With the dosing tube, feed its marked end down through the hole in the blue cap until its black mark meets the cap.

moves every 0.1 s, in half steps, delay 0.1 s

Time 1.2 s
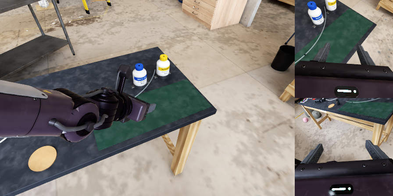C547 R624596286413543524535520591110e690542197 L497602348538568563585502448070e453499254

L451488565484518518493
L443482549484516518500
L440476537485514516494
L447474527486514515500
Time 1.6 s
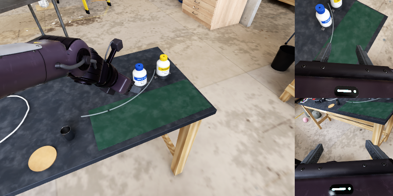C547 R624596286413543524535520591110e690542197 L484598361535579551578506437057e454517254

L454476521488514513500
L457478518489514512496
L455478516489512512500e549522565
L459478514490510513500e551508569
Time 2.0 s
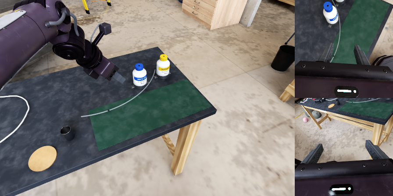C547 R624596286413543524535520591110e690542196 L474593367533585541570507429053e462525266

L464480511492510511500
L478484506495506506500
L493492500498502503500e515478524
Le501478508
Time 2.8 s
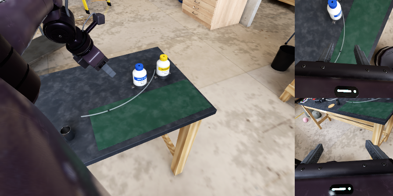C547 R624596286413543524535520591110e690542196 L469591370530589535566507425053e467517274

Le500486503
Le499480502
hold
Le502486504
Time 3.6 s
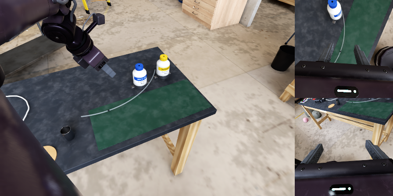C547 R624596286413543524535520591110e690542196 L469590370530588535566507425053e465510273

L476488505495506506500
L476484509495506506500
hold
L501496498
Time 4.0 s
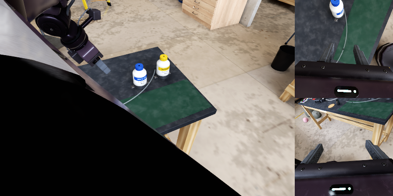C547 R624596287413543524535520591110e690542196 L465588372529590532563507423050e471509279

hold
hold
hold
hold
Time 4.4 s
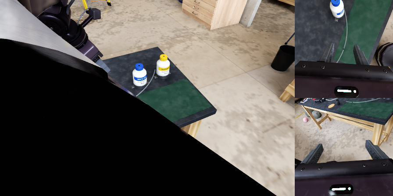C547 R624596286413543524535520591110e690542196 L464588372529590532564507423050e471509279

hold
hold
L502496494
L504494491
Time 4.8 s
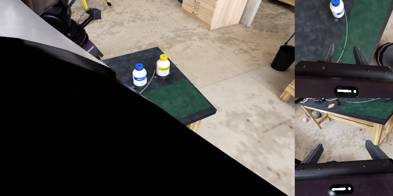C547 R624596287413543524535520591110e690542196 L465589372529590532564507423050e471509279

L504494491
hold
hold
hold
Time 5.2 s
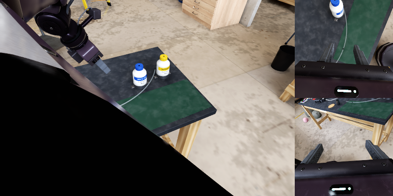C547 R624596286413543524535520591110e690542196 L465588371529590532564507423050e470509278

R501502498 L504500495
R501510496e498510506 L502508494e507506508
R501520496e499522504 L501518496e507518508
R500530497e499536504 L502528497e508532509
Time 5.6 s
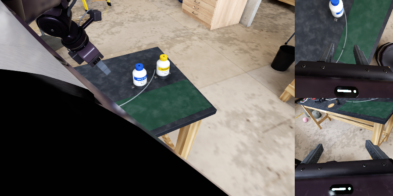C547 R624599286413543524535520591110e690545196 L465591371529590532564507423050e470511278

R501538498e498542506 L502538497e508542509
R502548497e497544508 L504548495e510546507
R501548496e497542508 L502546494e510544507
R500538497e498538506 L501536496e508540506
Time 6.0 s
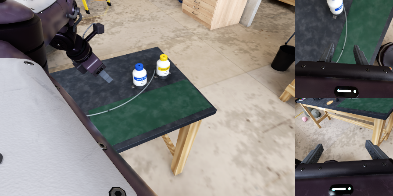C547 R624609286413543524535520591110e690554197 L465601371529590532564507423050e470520278

R500534497e498538506 L501534496e508538506
R501534496e499538504 L502532494e508538506
R501534496e499538504 L502532494e508538506
R501536498e498538506 L502536494e508540509
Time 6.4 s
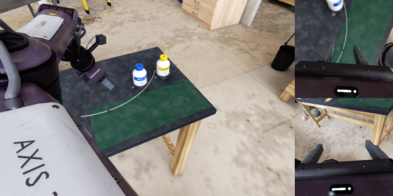C547 R624617286413543524535520591110e690562197 L465609371529590532564507423050e470528278

R501534498e498536506 L502532497e508536509
R501532498e499536504 L502530497e507534508
R502534497e499538504 L502532497e508538506
R501536496e499538504 L502534494e508540506
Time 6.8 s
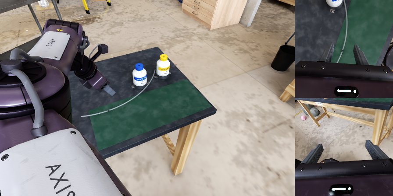C547 R624625286413543524535520591110e690570197 L465617371529590532564507423050e470536278

R500536497e498538506 L504534495e508538506
R501534498e499536504 L501532496e508536506
R502536497e499538504 L501534496e508538506
R502534497e499538504 L502534497e508538506
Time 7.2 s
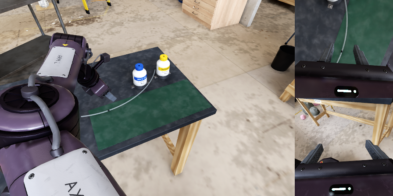C547 R624633286413543524535520591110e690578197 L465625371529590532564507423050e470544278

R500536497e499538504 L502534497e508538506
R500538497e498540506 L504534495e508540506
R500534497e499538504 L502532494e508538506
R501524498e500534503 L501524496e506534505
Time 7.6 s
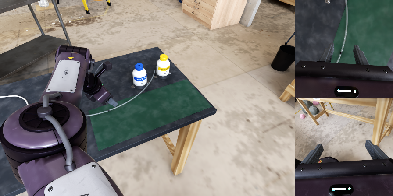C547 R624642286413543524535520591110e690587197 L465634371529590532564507423050e470553278

R502514497e502526501 L502512497e506524505
Le506512505
L501498496
hold
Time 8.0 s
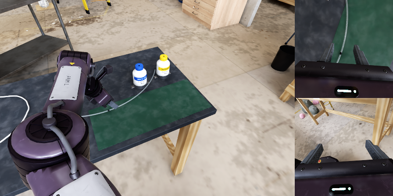C547 R624643286413543524535520591110e690590196 L465635371529590532564507423050e470556278

hold
hold
L501518498500502500484
L500536500500502500472
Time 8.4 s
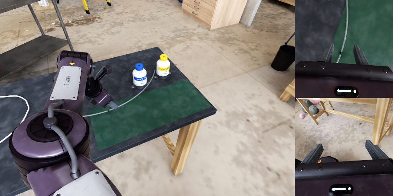C547 R624643286413543524535520591110e690590196 L465637371529590532563507423050e471557279

L499542502
L499536502500500500469
L498528499
L501518496
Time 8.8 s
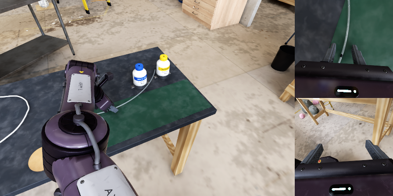C547 R624643286413543524535520591110e690590196 L464646372529590531563506422026e476561283

L501510496
L501510498500498503481
R499500502
hold
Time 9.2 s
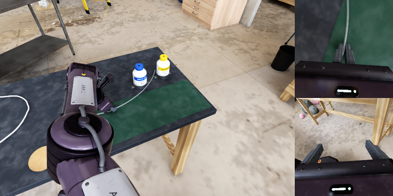C547 R624643286413543524535520591110e690590197 L465646372529590531563507423004e476562283

hold
hold
hold
L497496500502500501500
L497480500506500502500
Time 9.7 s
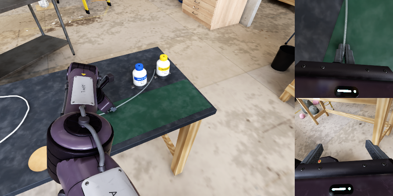C547 R624643286413543524535520591110e690590197 L464646372528591531563507423004e476561282

L498452499513500500500
L501422496520498500500
L502406491530498500500
L503400492537496498500
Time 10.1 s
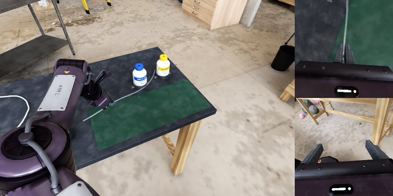C547 R624643286413543524535520591110e690590196 L464632372527585545564519426004e460556267

R501500498 L504402495536494495500
L504406498535494494500
L503406500533492492500
L501404498530492490500e478500446
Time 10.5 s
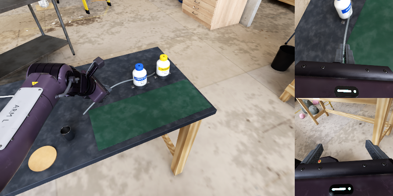C547 R624643286413543524535520591110e690590197 L464611372527569567569535437004e450553249

L501404496527492488500e485506454
L501408496525492486500
L501414496525494484500
L502420497523494482500
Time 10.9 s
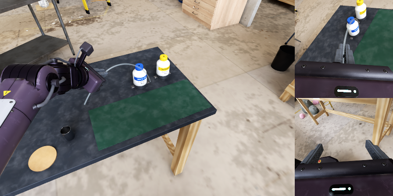C547 R624643286413543524535520591110e690590197 L464590371529551581577538448004e447554239

L503428500519494482500
L502436501517492480500
L505446504518488479500
L507454508518482479500e500516490
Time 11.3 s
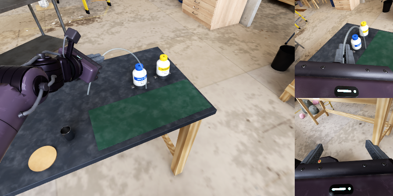C547 R624643286413543524535520591110e690590197 L464576372530534589585532459004e446554233

L509462512518478479500
L511468516518476479500
L513480520519474482500
L516486525519472484500
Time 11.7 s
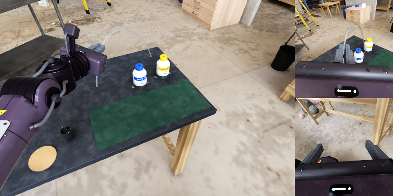C547 R624643286413543524535520591110e690590197 L466570376517518597595522479004e446557233

L518492529518472486500
L522496531518470486500
L524498535517470488500
L527498538517472490500
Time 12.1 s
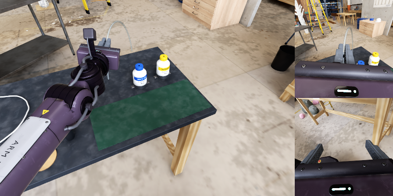C547 R624643286413543524535520591110e690590197 L471569384496504600599513504004e448556242

L529500542515472494500
L531502546514472495500
L534504548514474495500
L534502548512474497500
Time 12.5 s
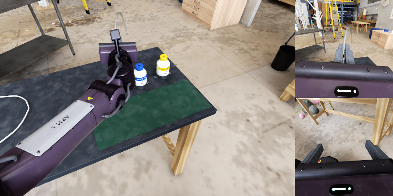C547 R624644286413543524535520591110e690590197 L477570395476494597597506525004e456554261

L533504545511478498500
L530506543508480499500
L526506539508482499500e565502567
L525506534506486499500
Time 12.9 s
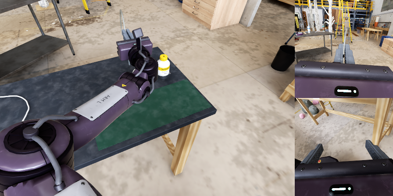C547 R624644286413543524535520591110e690590196 L484572406460487591592503540004e469555277

L523504530504488498500
L521508526503490500500
L518506523503492500500
L516504519
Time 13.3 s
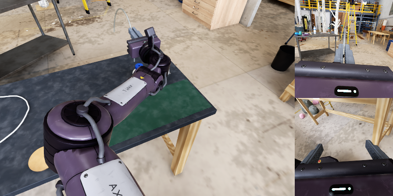C547 R624644286413543524535520591110e690590196 L488574412453485587588501547004e479557285

L514502515
L510502513498500499500
L508502509
L506500505501502498500
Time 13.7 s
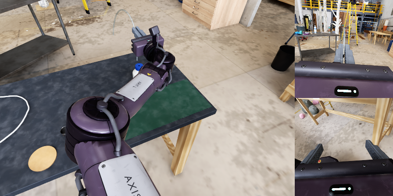C547 R624643286413543524535520591110e690590196 L491575416453486587588501548004e483559288

hold
hold
hold
hold
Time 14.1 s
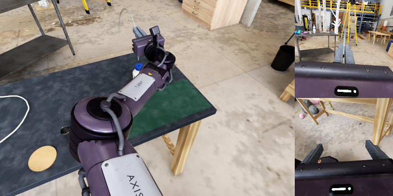C547 R624644286413543524535520591110e690590196 L491575417453486587588500547004e484559288

hold
L498496499
hold
hold
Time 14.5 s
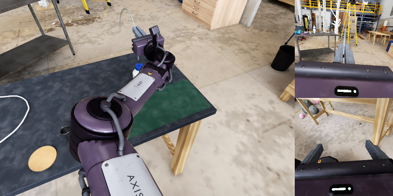C547 R624644286413543524535520591110e690590196 L491575417453486587588500547004e484559288

hold
hold
hold
hold
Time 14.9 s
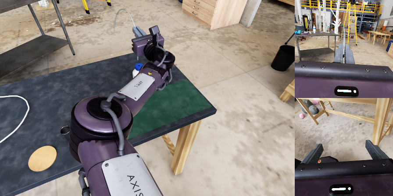C547 R624643286413543524535520591110e690590196 L491575417453486587588500547004e484559288

hold
hold
hold
hold
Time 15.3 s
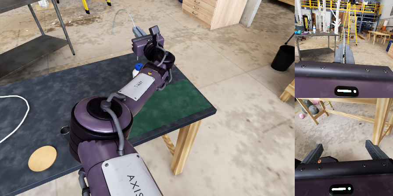C547 R624644286413543524535520591110e690590196 L491575417453486587588500547004e484559288

hold
L501496496
hold
hold
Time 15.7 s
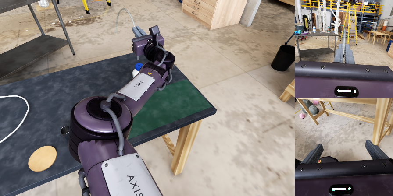C547 R624644286413543524535520591110e690590196 L491575417453486587588500547004e484559288

hold
hold
hold
hold
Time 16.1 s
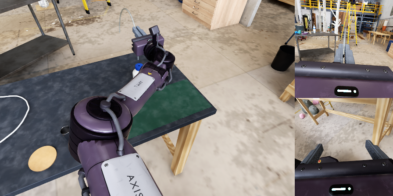C547 R624644286413543524535520591110e690590196 L491575417453486587588500547004e484559288

hold
hold
hold
hold
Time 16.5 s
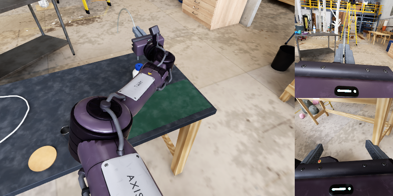C547 R624644286413543524535520591110e690590196 L491575417453486587588500547004e484559288

hold
hold
hold
hold
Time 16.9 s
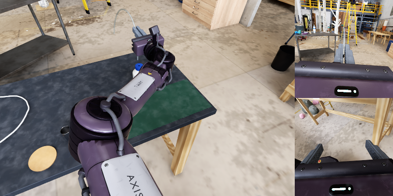C547 R624644286413543524535520591110e690590196 L491575417453486587588500547004e484559288

hold
hold
hold
hold
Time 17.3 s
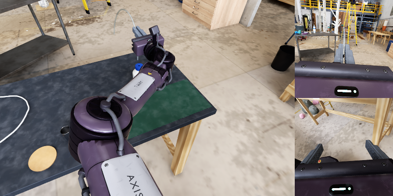C547 R624644286413543524535520591110e690590196 L491575417453486587588500547004e484559288

hold
hold
hold
hold
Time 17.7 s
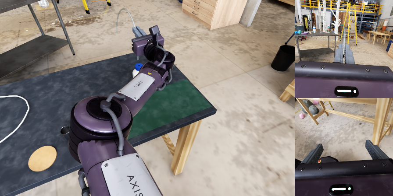C547 R624644286413543524535520591110e690590196 L491575417453486587588500547004e484559288

hold
hold
hold
hold
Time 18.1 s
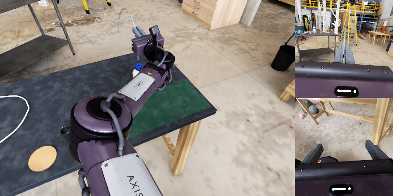C547 R624644286413543524535520591110e690590196 L491575417453486587588500547004e484559288

hold
hold
hold
hold
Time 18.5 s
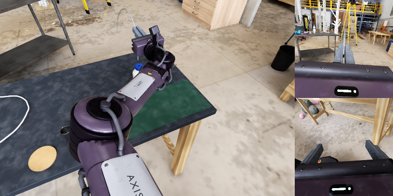C547 R624644286413543524535520591110e690590196 L491575417453486587588500547004e484559288

hold
hold
hold
hold
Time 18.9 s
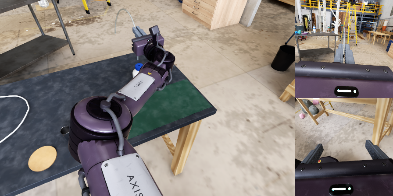C547 R624644286413543524535520591110e690590196 L491575417453486587588500547004e484559288

hold
hold
hold
hold
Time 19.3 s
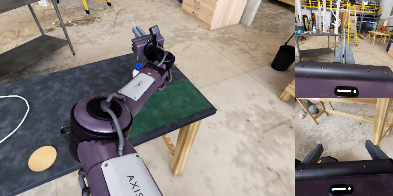C547 R624644286413543524535520591110e690590196 L491575417453486587588500547004e484559288

hold
hold
hold
hold
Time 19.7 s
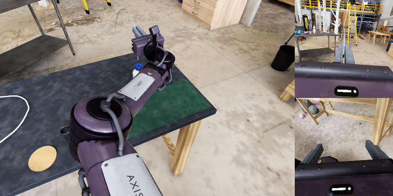C547 R624644286413543524535520591110e690590196 L491575417453486587588500547004e484559288

hold
hold
hold
hold
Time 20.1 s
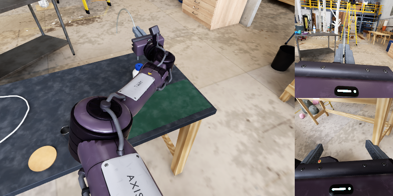C547 R624644286413543524535520591110e690590196 L491575417453486587588500547004e484559288

hold
hold
hold
hold
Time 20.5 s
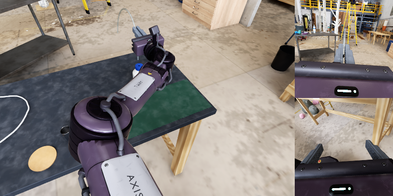C547 R624644286413543524535520591110e690590196 L491575417453486587588500547004e484559288

hold
hold
hold
hold
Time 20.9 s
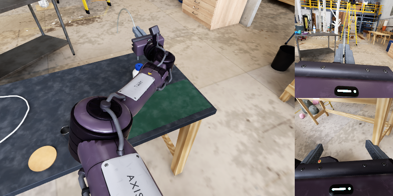C547 R624644286413543524535520591110e690590196 L491575417453486587588500547004e484559288

hold
hold
hold
hold
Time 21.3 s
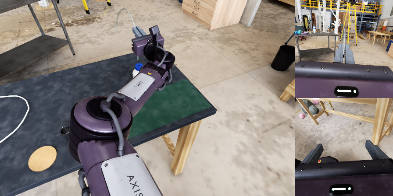C547 R624644286413543524535520591110e690590196 L491575417453486587588500547004e484559288

hold
hold
hold
hold
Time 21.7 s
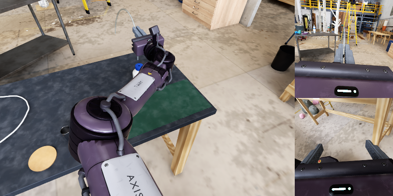C547 R624644286413543524535520591110e690590196 L491575417453486587588500547004e484559288

hold
hold
hold
hold
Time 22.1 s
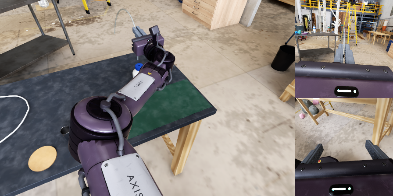C547 R624644286413543524535520591110e690590196 L491575417453486587588500547004e484559288

hold
hold
hold
hold
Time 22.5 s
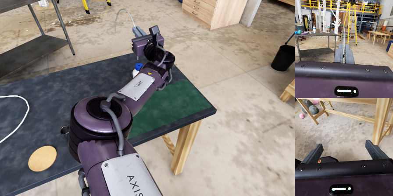C547 R624644286413543524535520591110e690590196 L491575417453486587588500547004e484559288

hold
hold
hold
hold
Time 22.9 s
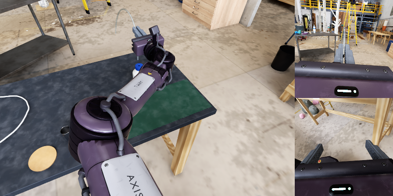C547 R624644286413543524535520591110e690590196 L491575417453486587588500547004e484559288

hold
hold
hold
hold
